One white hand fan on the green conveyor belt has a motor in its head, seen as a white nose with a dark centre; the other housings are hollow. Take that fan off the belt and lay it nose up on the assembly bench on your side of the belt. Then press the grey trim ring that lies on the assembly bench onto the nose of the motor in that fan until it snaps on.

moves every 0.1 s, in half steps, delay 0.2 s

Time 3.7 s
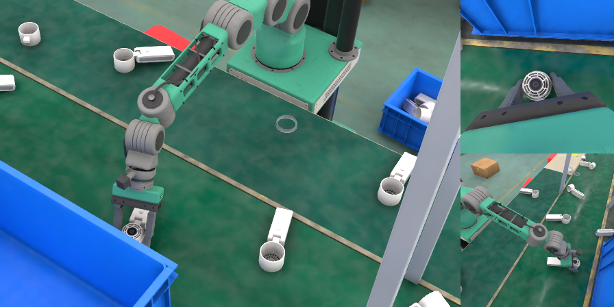C550 R447883502487582444402500522059e503808617

R500502500500500500490
R500502500500500500490
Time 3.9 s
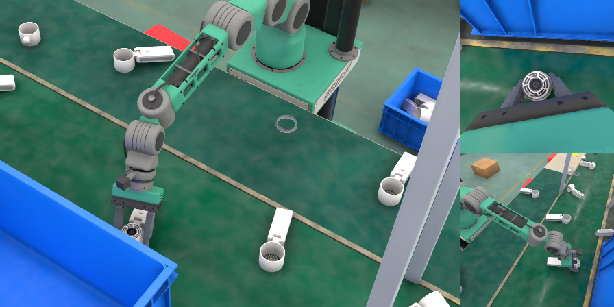C550 R447883502487582444402500522058e503808617

hold
hold
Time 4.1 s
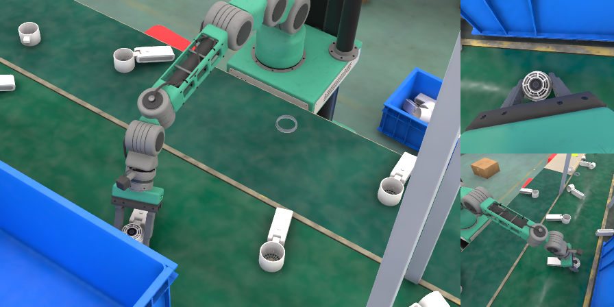C550 R447883502487582444402500522058e503808617

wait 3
R503482503
R509460511
R520436525
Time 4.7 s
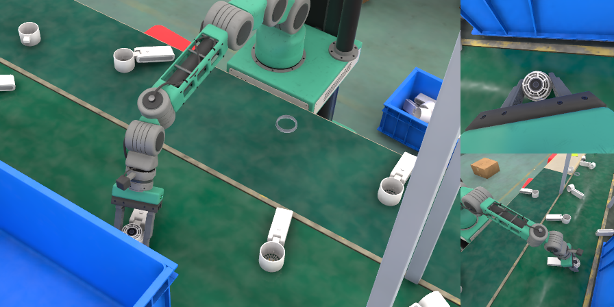C550 R447883502487582444402500522058e503808617

R534434542
R550450561
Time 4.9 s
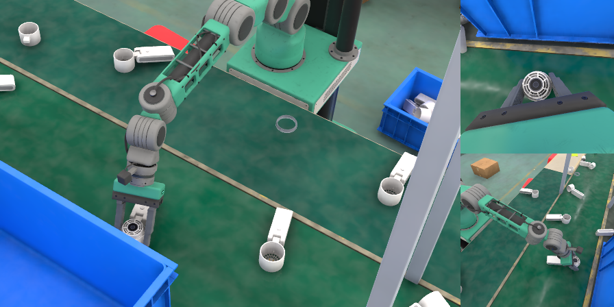C550 R449878504487582444402500522058e504805619

R560472576501498499500
R564488583501496499500
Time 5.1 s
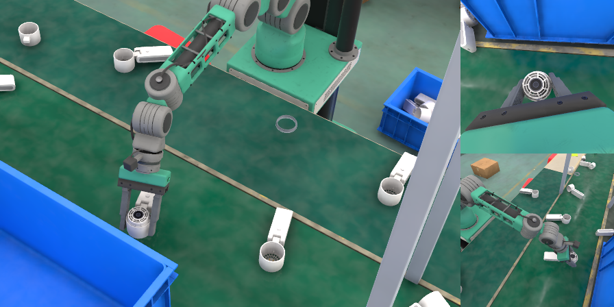C550 R453871508487581443403500522058e507797623

R565496585
R568500585504496499500
